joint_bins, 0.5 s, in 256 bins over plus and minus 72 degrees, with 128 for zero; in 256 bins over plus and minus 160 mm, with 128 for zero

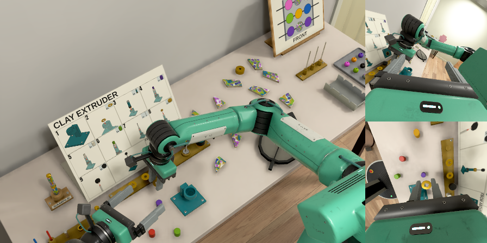R joints 71 25 -64 99 -105 100 -6, 593 -54 907, 6 15 -99, 96 -29 1, 27. L joints 39 27 -16 111 -66 74 -21, 515 82 1079, -12 -99 -7, -94 9 32, 110. Torso joints 546. Base. Camera 126 458 2044, 37 -51 -78, -81 -58 0

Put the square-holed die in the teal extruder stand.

135 133 114 135 134 129 103 50 128 128 128 128 128 128 128 255 129 128 128 128
